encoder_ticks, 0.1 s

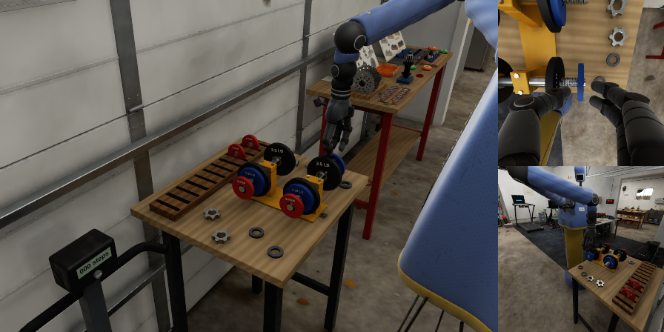R joints 116 47 -123 128 -70 6 -112, 603 -282 177, 0 0 -100, 14 -99 0, 33, tips 0 -29 177, 15 27 178, -15 26 178. Torso joints 737. Base. Camera -73 807 831, 61 -62 -50, -71 -70 1
3372,2588,652,3499,1246,2113,771,33,0,-29,177,15,27,178,-15,26,178,737,0,0,2048

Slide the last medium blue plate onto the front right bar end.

3383,2600,659,3497,1232,2127,917,49,0,-37,177,15,35,178,-15,35,178,737,0,0,2048
